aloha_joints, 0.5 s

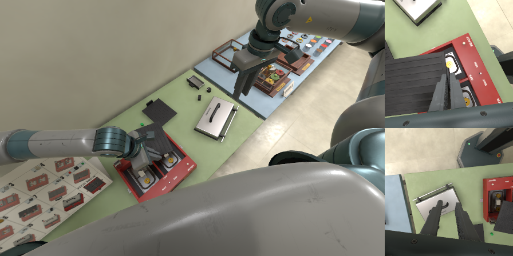R joints 85 64 -73 139 -82 100 64, 407 -300 379, 0 0 -100, -19 98 0, 30. L joints 66 36 -101 140 50 -74 26, 356 56 168, 6 -30 -95, -99 -16 -2, 7. Torso joints 934. Base. Camera 118 -22 781, 46 -15 -87, -32 -95 0
[1.154, 0.629, -1.758, 2.445, 0.870, -1.286, 0.456, 0.05, 1.477, 1.120, -1.274, 2.421, -1.437, 1.738, 1.118, 0.24, 0.934, 0.000, 0.000, 0.000]

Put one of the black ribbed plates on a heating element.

[0.906, 0.441, -1.773, 2.428, 0.522, -1.474, 0.844, 0.00, 1.477, 1.118, -1.274, 2.421, -1.438, 1.738, 1.120, 0.24, 0.934, 0.000, 0.000, 0.000]
